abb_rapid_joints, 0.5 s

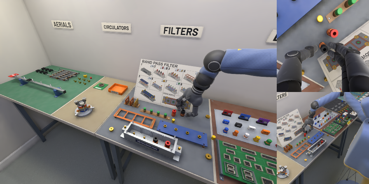R joints 107 33 -107 110 -67 4 122, 760 -65 46, 15 16 -98, 68 70 22, 31, tips 0 -27 177, 15 26 178, -15 26 178. Torso joints 595. Camera 140 24 577, 78 27 -57, 32 -95 0
MoveAbsJ [107.0,32.6,-107.5,110.0,-66.7,3.9,121.7], vmax, fine, tool0;
g_MoveTo 30.6;
Set_thumb [0.0,-27.1,177.2];
Set_index [15.2,25.6,178.3];
Set_middle [-15.2,26.3,178.4];
Set_torso [595.2];

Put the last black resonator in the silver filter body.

MoveAbsJ [106.9,32.6,-107.5,109.9,-66.7,3.8,121.6], vmax, fine, tool0;
g_MoveTo 12.8;
Set_thumb [0.0,-16.9,177.2];
Set_index [15.2,16.4,178.3];
Set_middle [-15.2,16.8,178.5];
